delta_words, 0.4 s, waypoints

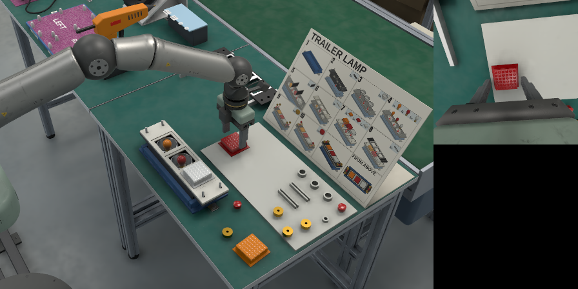R 57 1044 1089, 0 100 0, 58 0 -82, 67. Base. Camera 1089, 1 70 71, 100 -1 0

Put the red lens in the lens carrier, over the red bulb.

R down 19 tipaway 0 B500500500
